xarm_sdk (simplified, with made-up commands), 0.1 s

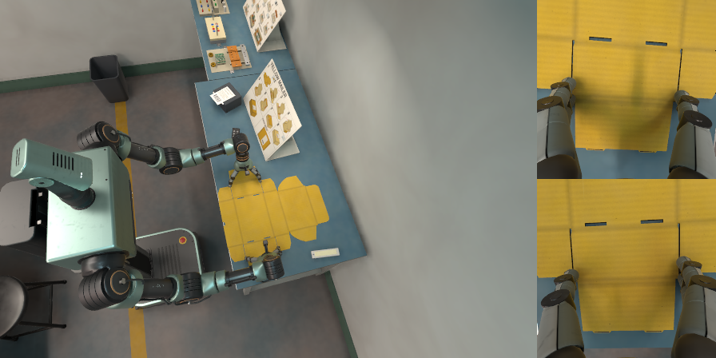R 560 -181 817, -1 39 -92, 100 0 -1, 126, tips 0 -75 145, 12 74 147, -12 79 145. L 560 185 817, -1 -39 -92, -100 -1 1, 126, tips 0 75 145, 12 -74 147, -12 -78 145. Base. Camera 411 -397 2167, 18 38 -91, 96 -26 8
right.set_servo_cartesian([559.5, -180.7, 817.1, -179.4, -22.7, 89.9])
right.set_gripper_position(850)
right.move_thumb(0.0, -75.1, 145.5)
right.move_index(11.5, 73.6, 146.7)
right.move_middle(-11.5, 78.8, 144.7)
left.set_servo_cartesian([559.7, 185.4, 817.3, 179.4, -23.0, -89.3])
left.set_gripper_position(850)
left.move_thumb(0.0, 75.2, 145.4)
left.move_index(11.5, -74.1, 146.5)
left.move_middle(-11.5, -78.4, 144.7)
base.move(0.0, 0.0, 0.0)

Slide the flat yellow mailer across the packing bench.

right.set_servo_cartesian([526.3, -180.7, 813.2, -178.0, -22.8, 89.4])
right.set_gripper_position(804)
right.move_thumb(0.0, -74.9, 145.6)
right.move_middle(-11.5, 64.7, 149.7)
left.set_servo_cartesian([526.8, 185.4, 813.4, 177.8, -23.1, -88.8])
left.set_gripper_position(805)
left.move_middle(-11.5, -64.8, 149.7)
base.move(-0.2, 0.1, 0.0)
